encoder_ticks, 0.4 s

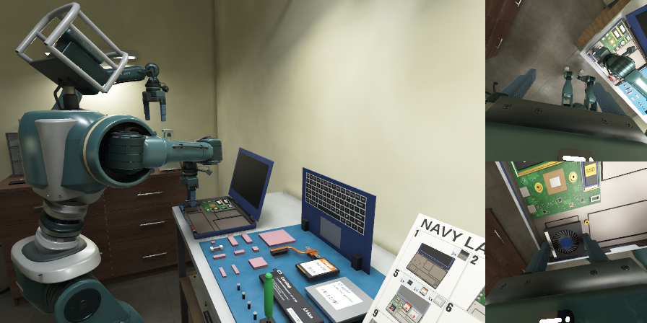R joints 82 0 -100 65 -93 77 96, 493 53 44, 0 1 -100, -50 -87 -1, 63. L joints 141 37 -124 81 -52 98 -146, 472 250 406, 0 0 -100, 0 -100 0, 110. Torso joints 410. Base. Camera -309 -879 490, 76 61 -21, 62 -78 -1
2981,2045,908,2786,990,2926,3143,63,3657,2470,640,2967,1455,3167,391,110,410,0,0,2048

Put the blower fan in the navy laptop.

2971,2041,903,2775,983,2915,3138,49,3657,2470,640,2967,1455,3167,391,110,409,0,0,2048
